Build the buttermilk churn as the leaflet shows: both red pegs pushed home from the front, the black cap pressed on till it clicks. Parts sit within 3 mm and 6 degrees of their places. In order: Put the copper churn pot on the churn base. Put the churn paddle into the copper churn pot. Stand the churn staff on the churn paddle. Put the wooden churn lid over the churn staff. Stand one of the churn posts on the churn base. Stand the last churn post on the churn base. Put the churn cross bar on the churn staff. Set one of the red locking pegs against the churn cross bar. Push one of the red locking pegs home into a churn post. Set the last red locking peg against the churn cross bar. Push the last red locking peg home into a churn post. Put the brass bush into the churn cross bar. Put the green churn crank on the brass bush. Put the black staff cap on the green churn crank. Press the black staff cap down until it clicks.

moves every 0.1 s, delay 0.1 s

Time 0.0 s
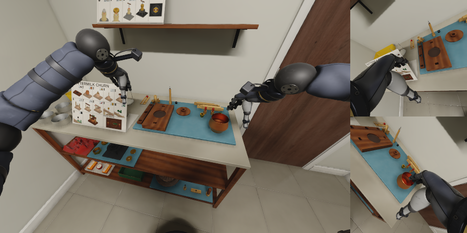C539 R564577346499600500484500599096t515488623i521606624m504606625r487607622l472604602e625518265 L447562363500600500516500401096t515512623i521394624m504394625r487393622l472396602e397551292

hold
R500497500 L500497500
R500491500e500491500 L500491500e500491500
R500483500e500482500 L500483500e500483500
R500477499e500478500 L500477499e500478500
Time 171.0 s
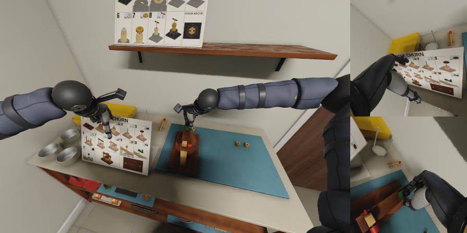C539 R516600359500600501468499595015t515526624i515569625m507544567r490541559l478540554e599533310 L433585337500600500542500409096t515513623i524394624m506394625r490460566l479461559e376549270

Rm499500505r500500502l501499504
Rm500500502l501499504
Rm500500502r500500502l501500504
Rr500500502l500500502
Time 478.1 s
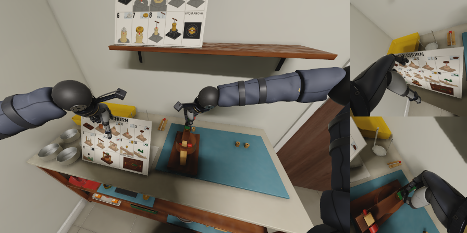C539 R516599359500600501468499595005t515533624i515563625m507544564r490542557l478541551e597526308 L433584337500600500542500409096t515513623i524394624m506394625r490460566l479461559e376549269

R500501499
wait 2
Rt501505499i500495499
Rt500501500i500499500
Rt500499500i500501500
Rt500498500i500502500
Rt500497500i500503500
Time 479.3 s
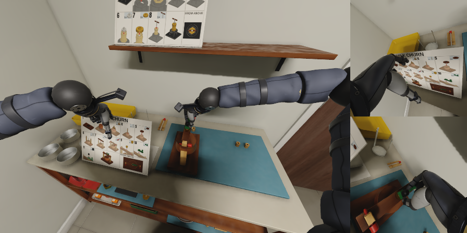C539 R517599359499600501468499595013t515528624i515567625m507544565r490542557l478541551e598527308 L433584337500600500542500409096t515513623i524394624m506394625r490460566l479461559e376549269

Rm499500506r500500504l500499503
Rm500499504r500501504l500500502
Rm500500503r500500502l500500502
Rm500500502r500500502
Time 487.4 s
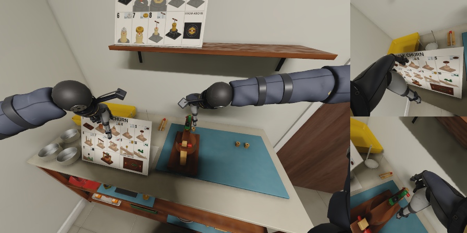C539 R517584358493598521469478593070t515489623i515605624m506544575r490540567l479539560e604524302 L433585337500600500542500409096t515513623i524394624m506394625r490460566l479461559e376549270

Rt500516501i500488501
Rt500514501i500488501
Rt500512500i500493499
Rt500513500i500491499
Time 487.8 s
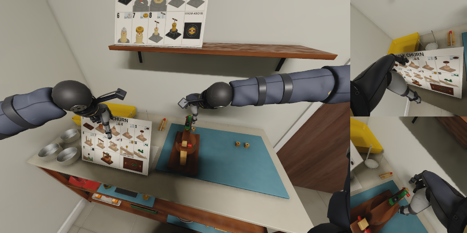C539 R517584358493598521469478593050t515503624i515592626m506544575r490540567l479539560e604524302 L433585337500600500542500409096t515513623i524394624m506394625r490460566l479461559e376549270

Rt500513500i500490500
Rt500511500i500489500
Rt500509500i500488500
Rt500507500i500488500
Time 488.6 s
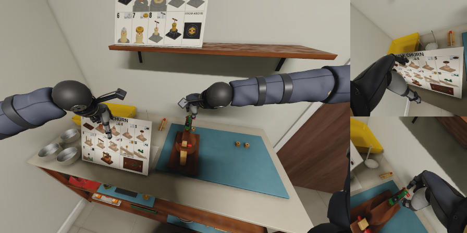C539 R517584358493598521469478593017t515525624i515570625m506544574r490540566l478539559e604524302 L433585337500600500542500409096t515513623i524394624m506394625r490460566l479461559e376549270

Rt500502500i500497499m500500501r500499500l501500500
Rt499495501i498507501r500500501
Ri498511503
Rt500495501
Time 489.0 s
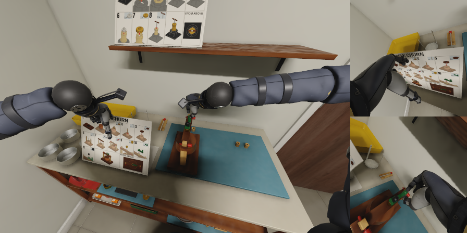C539 R517584358493598521469478593009t515530623i516563624m506544574r490540566l479539559e604524302 L433585337500600500542500409096t515513623i524394624m506394625r490460566l479461559e376549270

hold
hold
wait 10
R500501501498500500500
R499503501496500499500
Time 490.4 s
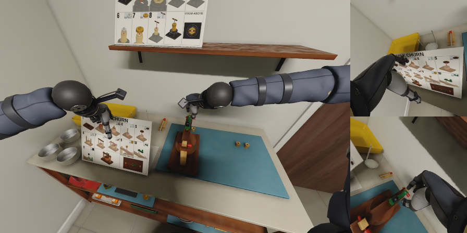C539 R517584358493598521469478593016t515525624i515568625m506544574r490540566l479539560e604524302 L433585337500600500542500409096t515513623i524394624m506394625r490460566l479461559e376549270

R499503501496500499500
R499503501497500499500
R500502501497500499500e495495501
R500502501496500498500
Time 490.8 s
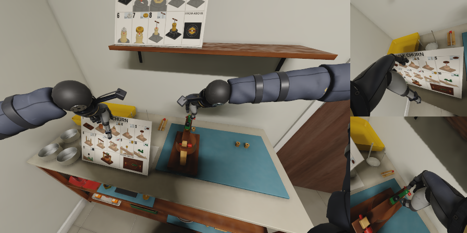C539 R517585359495599516469483593016t515525624i515568625m506544574r490540566l479539560e603523303 L433585337500600500542500409096t515513623i524394624m506394625r490460566l479461559e376549269

R499502501496500498500
R499503501497500499500
R499503501497500499500
R500502501496500499500
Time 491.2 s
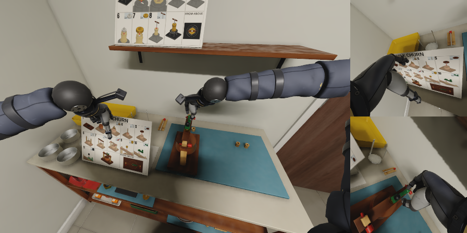C539 R517586359497599510468489594016t515525624i515568625m506544574r490540566l479539560e600522304 L433585337500600500542500409096t515513623i524394624m506394625r490460566l479461559e376549270

R500502501496500499500
R499503501497500499500
R499503501497500499500
R500502501497500499500
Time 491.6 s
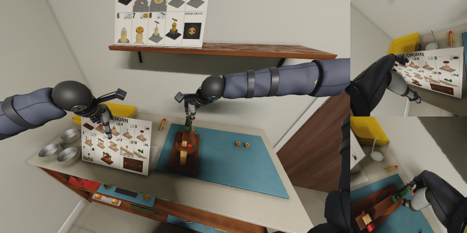C539 R516588359499600505468495595016t515525624i515568625m506544574r490540566l479539560e599522305 L433585337500600500542500409096t515513623i524394624m506394625r490460566l479461559e376549270

R500503501497500499500
R500506501497500499500
R500511500
R500514500
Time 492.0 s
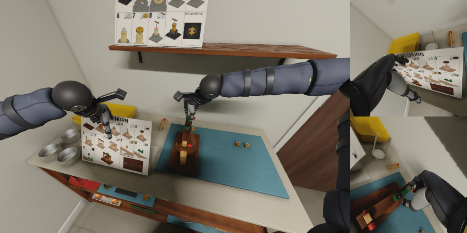C539 R516589360500600500468500595016t515525624i515568625m506544574r490540566l479539560e597522306 L433585337500600500542500409096t515513623i524394624m506394625r490460566l479461559e376549270

R500515500
R500514499
R500514499e498504503
R500511500e498502502
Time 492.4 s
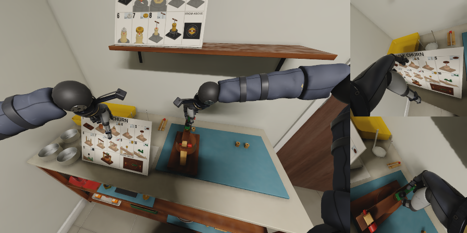C539 R516595360500600500468501595016t515525624i515568625m506544574r490540566l479539560e597525308 L433585337500600500542500409096t515513623i524394624m506394625r490460566l479461559e376549269

R500505500
hold
hold
Rt500505500i500495500
hold
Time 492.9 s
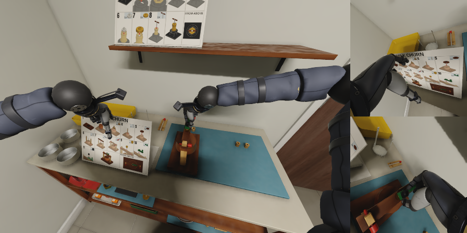C539 R516599359500600500468501595016t515525624i515568625m506544574r490540566l479539560e596525308 L433585337500600500542500409096t515513623i524394624m506394625r490460566l479461559e376549270

Ri500495500
Rt500504500i501494500
Ri501495500
Rt500499500i500498500
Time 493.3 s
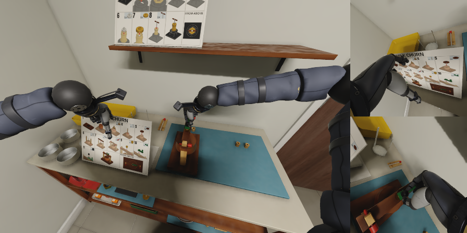C539 R516599359500600500468501595008t515530624i515563626m506544574r490540566l479539560e596525308 L433585337500600500542500409096t515513623i524394624m506394625r490460566l479461559e376549269

Rt501506499i501494498m500500499r500500499l500500499
Rt501513496i502488495m500500497r500500497l500500497
Rt502518494i503484494
Rm500500497r500500497l501500497
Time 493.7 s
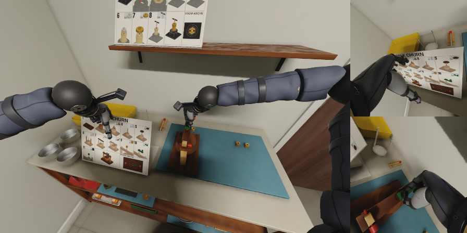C539 R516598359500600500468500595007t515530624i516560625m506544573r490540565l479539558e596525308 L433585337500600500542500409096t515513623i524394624m506394625r490460566l479461559e376549269

Ri502484495m500500497r500500497l501501498
Rm500500497l501501498
Ri502483494m500500497r500500497l500500498
R500499500
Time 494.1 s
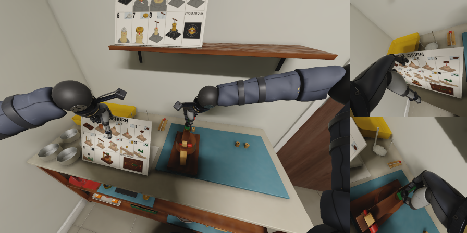C539 R516598359500600500468500595005t515532624i516561626m506544569r490540561l479540555e596525308 L433585337500600500542500409096t515513623i524394624m506394625r490460566l479461559e376549270

Rm500500497r500501497l500500498
hold
Rm500500497r500501498l500501498
hold
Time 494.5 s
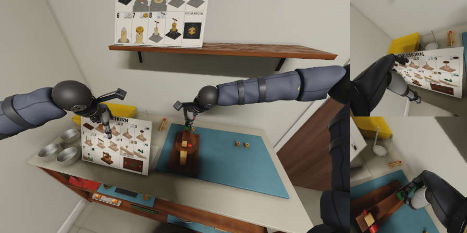C539 R516598359500600500468500595005t515532624i516560626m506544566r490541558l479540553e596525308 L433585337500600500542500409096t515513623i524394624m506394625r490460566l479461559e376549269

Rm500501498r500501498
hold
R500500500501500500500
hold
R501501499501500501500
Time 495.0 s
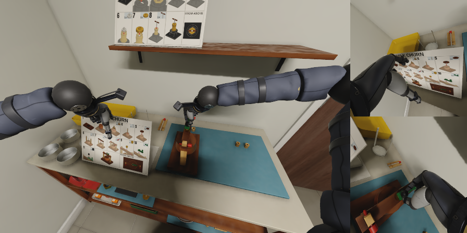C539 R516598360500600501468500595006t515532624i516560626m506545564r490542556l478541551e596525308 L433585337500600500542500409096t515513623i524394624m506394625r490460566l479461559e376549269

R501501499502500501500
R501501500502500501500
R500501500
R500501499501500501500
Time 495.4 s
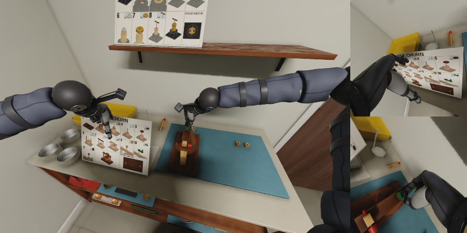C539 R516599360499600503468497595006t515532624i516560626m506545564r490542556l478541551e597526308 L433585337500600500542500409096t515513623i524394624m506394625r490460566l479461559e376549270

hold
R500501500
hold
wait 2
Rt501508498i501491497
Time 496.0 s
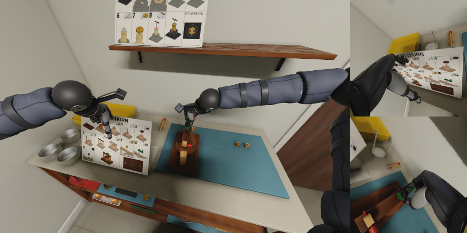C539 R516599360498600504468496595006t515531624i516560626m506545564r490542556l478541551e598527308 L433585337500600500542500409096t515513623i524394624m506394625r490460566l479461559e376549270

Rt500501500i500499500
Rt500499500i500502500
Rt500498500i500503500
Rt500496500i500503500
Rt500494500i499507500m500500502r500499502l500500502
Rt500496500i499505499m500498504r500497503l500499504
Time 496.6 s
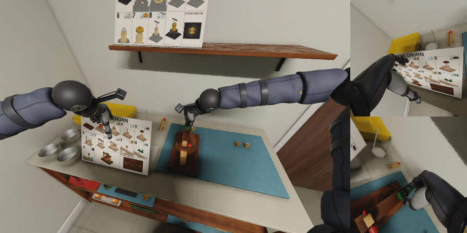C539 R516599360498600503468496595010t515529624i516564626m506545564r490542556l478541551e598527308 L433585337500600500542500409096t515513623i524394624m506394625r490460566l479461559e376549269

Rm500497505r500499506l500499503
Ri500501500m500499506l501498503
Rr500499503l501499503
Rm500501504r500500502l501499503
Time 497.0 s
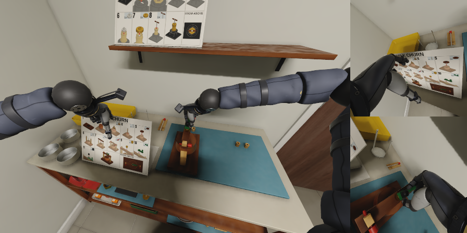C539 R516599360498600503468496595016t515525624i515569625m506543570r490540562l478539556e598527308 L433585337500600500542500409096t515513623i524394624m506394625r490460566l479461559e376549270

Rr500500502
Rm500500502r500500502l500500502
Rm500500502r500500502
R500496500
R500489500
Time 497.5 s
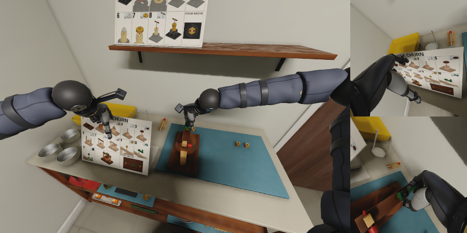C539 R516599360498600503468496595016t515525624i515569625m507543573r490540565l479539559e598527308 L433585337500600500542500409096t515513623i524394624m506394625r490460566l479461559e376549270

R501486499502500500500
R501487498505500501500
R501491497507500502500
R502495496509500503500
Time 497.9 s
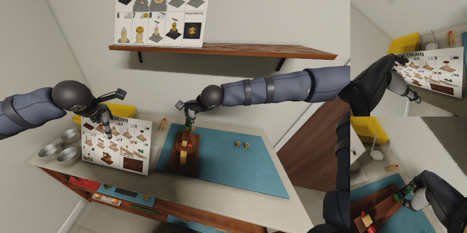C539 R517593359497600508468491594016t515525624i515569625m507543574r490540565l479539559e599525306 L433585337500600500542500409096t515513623i524394624m506394625r490460566l479461559e376549270

R502497496509500503500e507502495
R501498497507500502500
R500498498505500501500
hold
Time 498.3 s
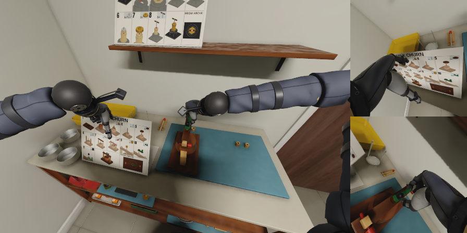C539 R517592358494598520469479593016t515525624i515569625m507543574r490540565l479539559e603526304 L433584337500600500542500409096t515513623i524394624m506394625r490460566l479461559e376549270

hold
hold
Rt504502501i500504500m500500501
Rt527514498i500522499m499501514r500499505l500500502
Rt547533486i503549491m497530546r498509534l500499513
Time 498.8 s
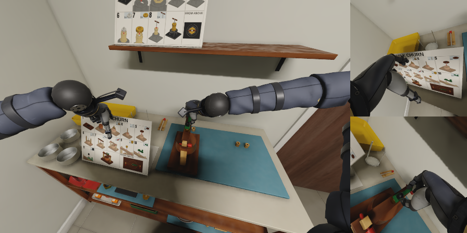C539 R517592358493598521469478592016t518526624i515572626m507543575r490540566l479539559e603526304 L433584337500600500542500409096t515513623i524394624m506394625r490460566l479461559e376549269

Rt546551469i508562477m497582543r494550554l493522540
Rt521559458i509544478m499601513r493594532l483565536
Rt494549462i508522484m501574485r494594496l479577513
Rt485528478i504507493m501531482r498556477l487558488
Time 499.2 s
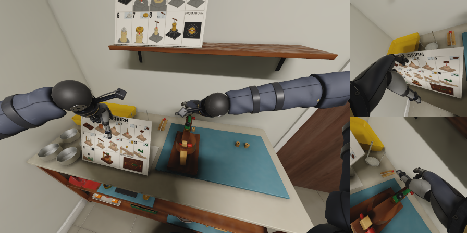C539 R517592358493598521469478592034t571585587i523636605m504633619r484610620l467580605e603526304 L433584337500600500542500409096t515513623i524394624m506394625r490460566l479461559e376549270

Rt491509493i501499501m500507495l497519490
Rt498494505i495481516m499479513r500495504l500504496
Rt495479513i491448527m499431515r502451521l503480511
Rt485466513i492422520m501404481r506409501l511441507
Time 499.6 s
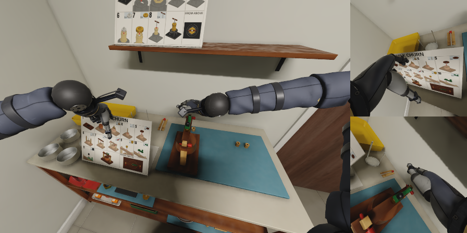C539 R517592358493598521469478592017t557598579i522628612m504634618r483638605l460616592e603526304 L433584337500600500542500409096t515513623i524394624m506394625r490460566l479461559e376549270

Rt472457503i496436508m503425454r507412462l516426478
Rt471462493i501464498m502467456r504450451l513448458
Rt480475494i501489498r502487469
Rt490489496i500497499m500499493l503499485
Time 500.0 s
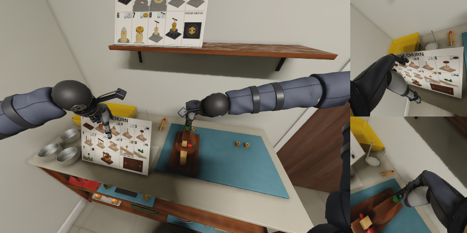C539 R517592358493598521469478592000t532556585i516556627m506545581r489541580l475540576e603526304 L433584337500600500542500409096t515513623i524394624m506394625r490460566l479461559e376549270

Rt496496498i500494498r500500494l501500495
R500501500m500500498
R500503500i501496499r500501496
R500505500i501497499
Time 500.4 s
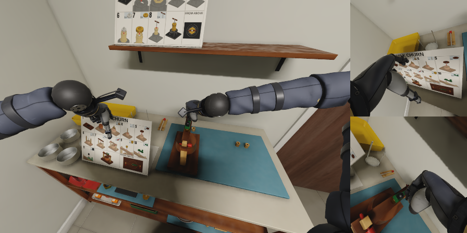C539 R517592358493598521469478592000t521545580i517549625m506544574r490540567l478539560e603526304 L433584337500600500542500409096t515513623i524394624m506394625r490460566l479461559e376549270

R500507500i500498500
R500507500i499500500
R500507500i499500500
R500507500i500501500
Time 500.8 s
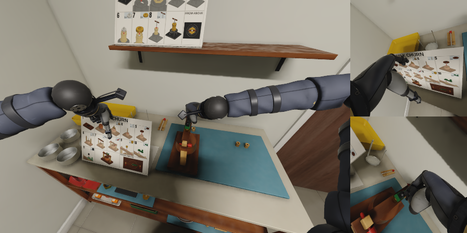C539 R517595358493598521469478592000t521544580i517547624m506544574r490541566l478539560e603528305 L433584337500600500542500409096t515513623i524394624m506394625r490460566l479461559e376549269

R500508499i500499500
R500511499i500499500
R501514499i500499500
R502515500i500501500
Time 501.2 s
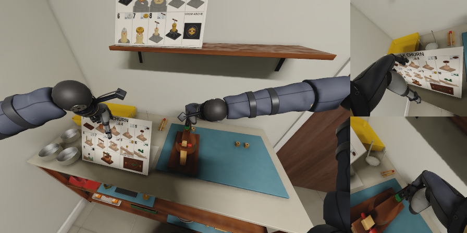C539 R517596359493597523469476592000t521544580i517548624m506544574r490541566l478539560e603529307 L433584337500600500542500409096t515513623i524394624m506394625r490460566l479461559e376549270

hold
hold
Ri500501500
Ri500501500
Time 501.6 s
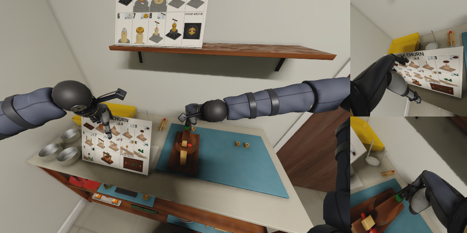C539 R517596359492597523469476592000t521544580i517547624m506544574r490541566l478539560e603530307 L433584337500600500542500409096t515513623i524394624m506394625r490460566l479461559e376549270

hold
Ri500501500
R502511500
R502506500
R501500500
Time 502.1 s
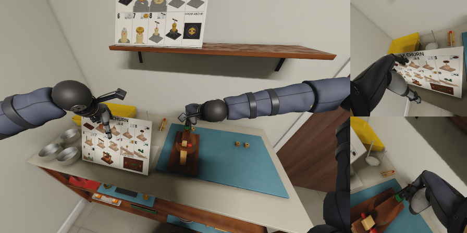C539 R517596359492597523469476592000t521544580i518546624m506544574r490541566l478539560e603530306 L433584337500600500542500409096t515513623i524394624m506394625r490460566l479461559e376549270

R501495500e499493498
R500490500e499491497
R500487500i500501500e500492496
R500490500e500494497
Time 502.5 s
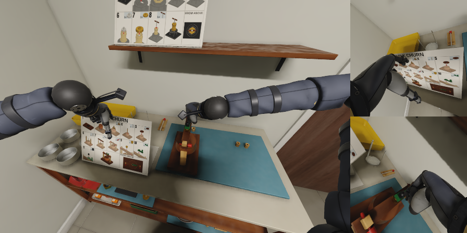C539 R517594358493598521469478592000t521544580i518546624m506544574r490541566l478539560e603528304 L433585337500600500542500409096t515513623i524394624m506394625r490460566l479461559e376549269

R500495500
R500499500i500501500
hold
hold
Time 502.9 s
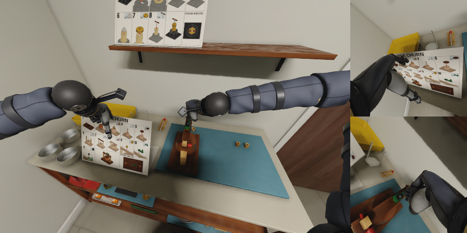C539 R517591358493598521469478592000t521544580i518545624m506544574r490541566l478539560e603526304 L433584337500600500542500409096t515513623i524394624m506394625r490460566l479461559e376549270

R500492499i500501500
R500484500
R500482500
R500485500
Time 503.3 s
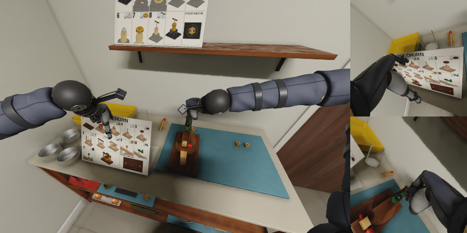C539 R517588358493598521469478592000t521544580i518545623m506544574r490541566l478539560e603525303 L433585337500600500542500409096t515513623i524394624m506394625r490460566l479461559e376549270

R500491500
hold
hold
hold
